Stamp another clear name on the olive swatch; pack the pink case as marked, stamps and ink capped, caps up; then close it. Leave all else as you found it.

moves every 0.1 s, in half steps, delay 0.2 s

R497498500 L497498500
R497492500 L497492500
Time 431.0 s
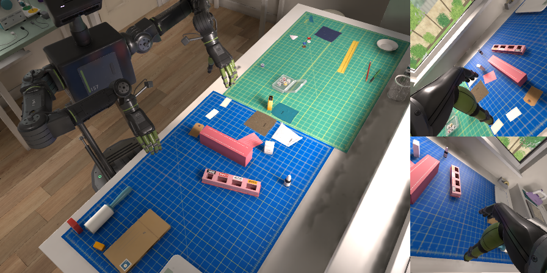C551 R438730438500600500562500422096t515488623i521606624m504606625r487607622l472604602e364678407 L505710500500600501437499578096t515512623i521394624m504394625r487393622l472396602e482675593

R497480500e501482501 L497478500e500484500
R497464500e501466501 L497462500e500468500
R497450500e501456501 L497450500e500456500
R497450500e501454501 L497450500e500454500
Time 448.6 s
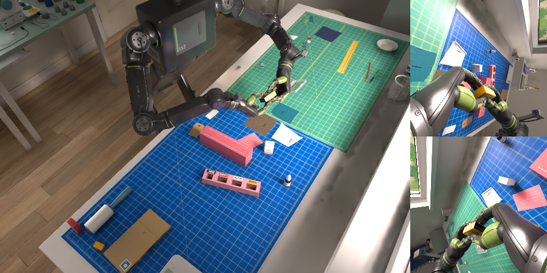C551 R552726482577500563541576450021t515528625i524563626m506564625r490542556l478541551e432730459 L558727490423500436457426551016t515470624i524439626m506438625r490460564l479461557e570718608

R436500449497500506500r500500504 L509506517512510470500r500500497l500500498
R418502435493502510500r500499503l500500502 L497512509518516454500m500509496r500500497l500500498
R414506428488502516500r500500502l501501503 L486514503521518445500
R414506428487502520500r500500502 L482516499523520443500r500499497l500499498
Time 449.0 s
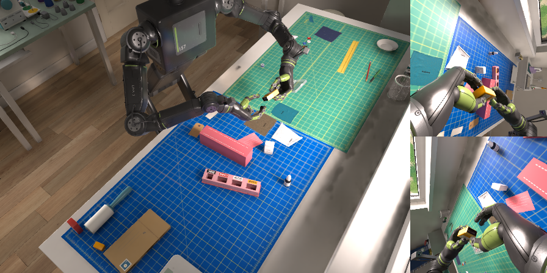C551 R543726476577503563539576449036t515521625i524573625m506572625r490540561l478539555e423727455 L561728493422511439451429550016t515470624i524439625m506439625r490460561l479460555e572715610

R415506430485502522500r500500502l500500502 L480516498525520441500
R414506428485502522500r500500502l500500501 L480516498523520440500
R415506430485502522500r500500502 L479518499523520440500r499499499l500499499
R415506430485502522500l501500501 L476518499522520441500
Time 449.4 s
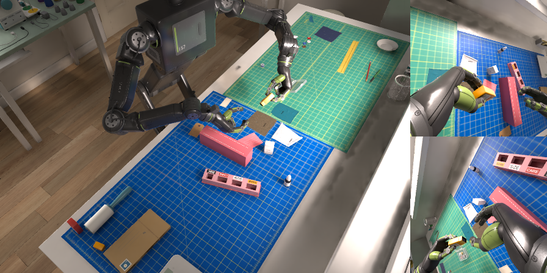C551 R525728460577519560527576441036t515521625i524573625m506572625r490540564l479540558e406716450 L559734494427552455431445548016t515470624i524439625m506439625r491459557l479460552e577711603

R415506430485502522500 L476520499522520441500
R417506431485502522500 L476520499523520443500r500498499
R417506428485502522500 L474522498523522440500
R417508428485502522500 L477524498523520443500
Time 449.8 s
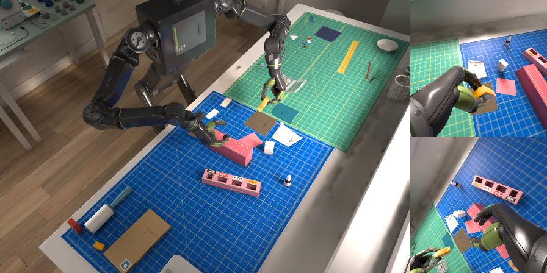C551 R506731444574538556514572432036t515521625i524573625m506572625r490540566l479540559e392704448 L555739495453585476420470552016t515470624i524439625m506439625r490458556l478459551e579711591

R417508431487504523500 L479528499521518448500
R418506432485504522500 L485530502514512461500
R418506432485502522500 L492532503508506480500
R418506432485502522500 L497528503504502493500
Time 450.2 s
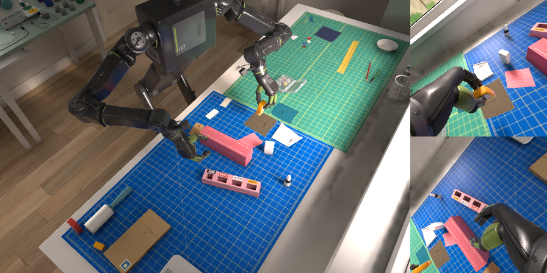C551 R488733428567555550501566425036t515521625i524573625m506572625r490540566l479539559e383695450 L552745495490599496421494561016t515470624i524439625m506439625r490457556l478459551e578714575

R420506431485502522500 L500514503
R420508431485504522500
R420508434485504522500
R420508434485502522500
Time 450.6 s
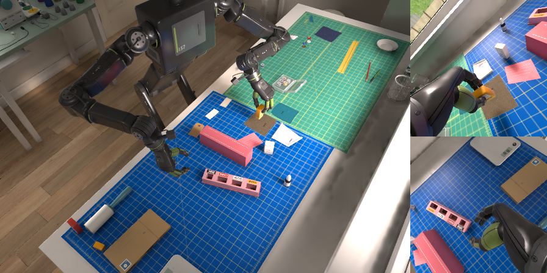C551 R467736410556572541488556418036t515521625i524573625m506572625r490540566l479539559e377687452 L551751495500600500423500563016t515470624i524439625m506439625r490457556l478459551e576716573

R421506432485502522500
R418506432484504523500
R418508432484504523500
R421508432485502522500
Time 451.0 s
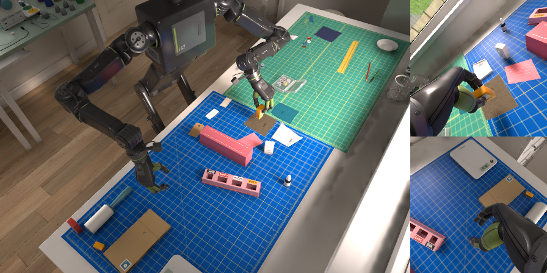C551 R451738397546582533480546413036t515521625i524573625m506572625r490540566l479539559e375685453 L551751495500600500423500563016t515470624i524439625m506439625r490457556l478459551e576716573

R421508432485502522500
R421508432485504522500
R421508432485504522500
R421508432484502523500
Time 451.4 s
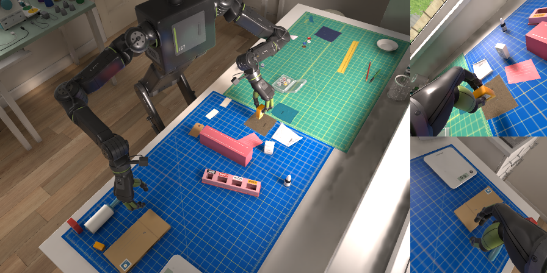C551 R433741381532592522471532410036t515521625i524573625m506572625r490540566l479539559e376685453 L551751495500600500423500563016t515470624i524439625m506439625r490457556l478459551e576716573

R421508432484502523500
R418508432484504523500
R421508432484504520500
R427520438484502520500
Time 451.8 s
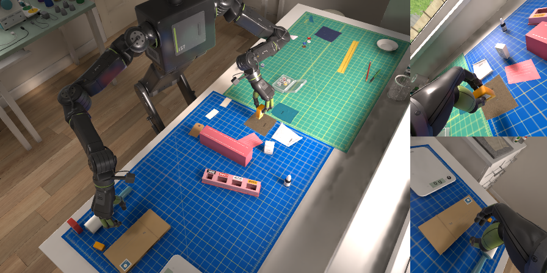C551 R412744363515598511465515408036t515521625i524573625m506572625r490540566l479539559e380688450 L551751495500600500423500563016t515470624i524439625m506439625r490457556l478459551e576716573

R441542448486502517500
R462552465492502512500
R484548485495500506500
R499532499
